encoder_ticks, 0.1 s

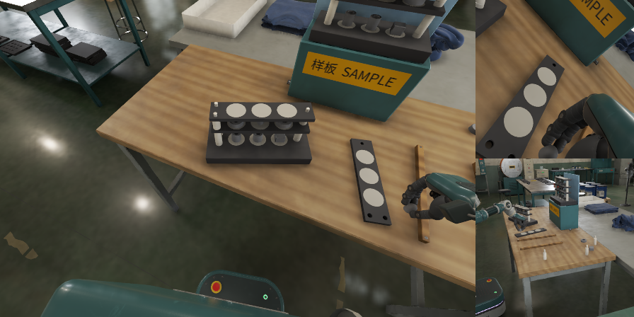R joints 111 115 -112 140 66 -63 28, 341 -346 71, -1 0 -100, 100 1 -1, 12, tips 15 32 124, 24 58 126, 6 59 125, -10 40 59, -21 40 54. Torso joints 615. Base. Camera 119 7 504, 54 10 -83, 17 -99 0
3315,3357,775,3637,2798,1335,2372,12,15,32,124,24,58,126,6,59,125,-10,40,59,-21,40,54,615,0,0,2048

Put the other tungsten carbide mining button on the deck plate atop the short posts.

3341,3239,787,3655,2804,1293,2481,0,16,40,122,23,54,124,6,55,124,-10,40,58,-21,40,53,615,0,0,2048
